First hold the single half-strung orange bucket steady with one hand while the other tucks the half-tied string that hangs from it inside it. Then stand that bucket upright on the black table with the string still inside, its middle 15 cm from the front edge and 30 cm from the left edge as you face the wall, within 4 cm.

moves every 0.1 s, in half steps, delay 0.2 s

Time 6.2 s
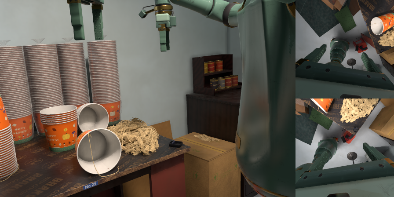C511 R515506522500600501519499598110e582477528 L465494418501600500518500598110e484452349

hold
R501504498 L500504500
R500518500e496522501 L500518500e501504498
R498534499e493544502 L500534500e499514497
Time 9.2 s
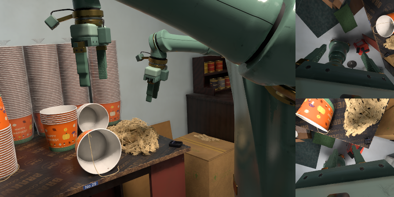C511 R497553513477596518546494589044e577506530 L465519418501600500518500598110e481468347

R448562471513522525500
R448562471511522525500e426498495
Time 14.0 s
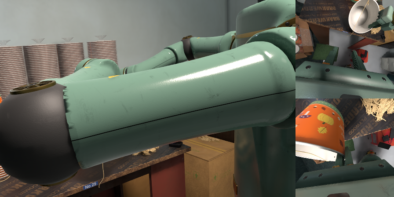C511 R468577489474596510586518547005e539505524 L460556422479575563587484547046e471516315

R518478449469516492500 L499538502519524514500
R518476449470514490500 L499538502519524514500
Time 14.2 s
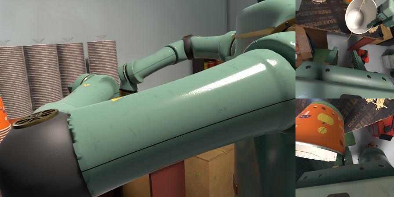C511 R470575484477597501589521540005e539504524 L460560422481569570591486538046e473522312

R518476449471514491500 L501538503518524516500
R517478455475512494500 L501536503518522516500
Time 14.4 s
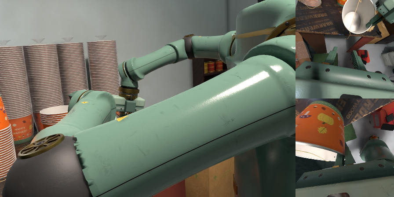C511 R472573478480598491592522533005e540504524 L460564422484563576595489529046e475527309

R515482461477510495500 L502532501517522514500
R510486470481508494500 L500526500513518511500
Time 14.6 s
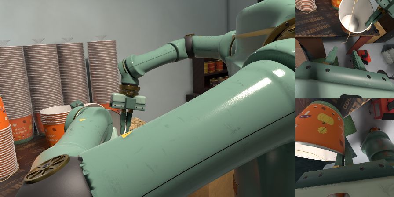C511 R473570473482597482594522526005e540504524 L460568423487557581598493520046e477531307

R507490477487506496500 L500522500510516509500
R504492487 L502512501506510506500
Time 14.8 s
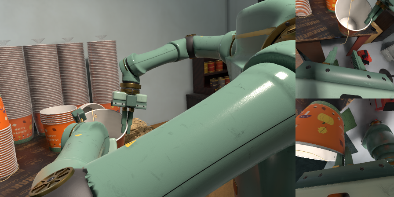C511 R475568469483595475595522521005e541504525 L460571423491552585599497513046e479534306

R503496497498502499500
hold
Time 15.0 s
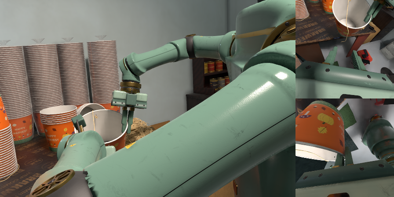C511 R475568467484595472596522518005e541504525 L459574423494549587600499508046e479534305

L500500500
hold
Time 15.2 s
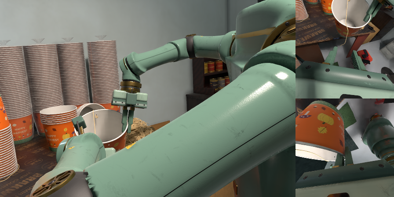C511 R475567467484594472596522517005e541504525 L460573423494548587600500507046e479534305

hold
hold
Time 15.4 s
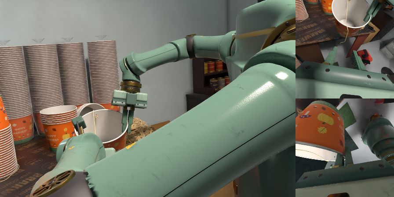C511 R475567467484595472596522517005e541504525 L459574423494548587600500507046e479534305

hold
L503498499
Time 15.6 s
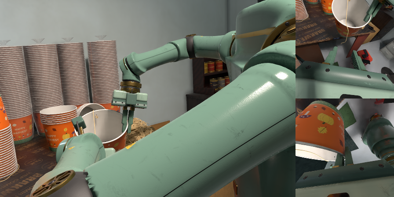C511 R475567467484595472596522517005e541504525 L459574423494548587600500507046e479534305

hold
hold
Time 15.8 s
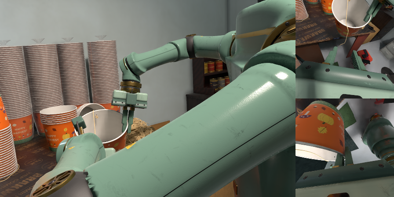C511 R475567467484595472596522517005e541504525 L460574423494548587600500507046e479534305

hold
hold
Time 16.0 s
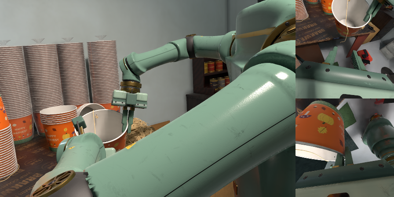C511 R475567467484595472596522517005e541504525 L460573423494548587600500507046e479534305

hold
L501500504
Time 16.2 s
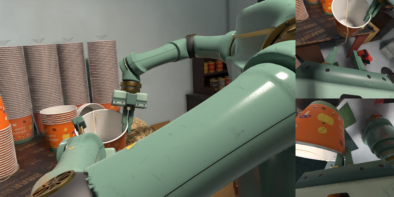C511 R475567467484595472596522517005e541504525 L460573423494548587600500507046e479534305

L499512529
L498526558497500501500
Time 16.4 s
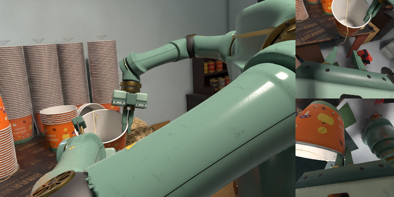C511 R475567467484595472596522517005e541504525 L460573423494548587600500507046e479534305

R500500500 L498534573
L497534575497498501500
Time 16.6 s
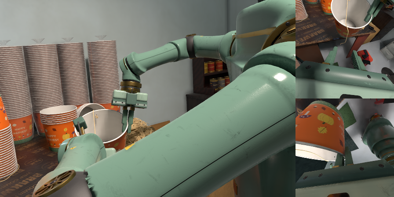C511 R475567467484595472596522517005e541504525 L459575427494548587600500507046e479535307

L496532566
L497528556
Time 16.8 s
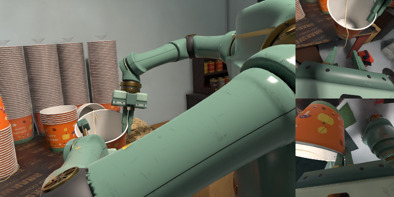C511 R475568467484595472596522517005e541504525 L459579435494549587600500507046e477538315

L496524545
L497520535
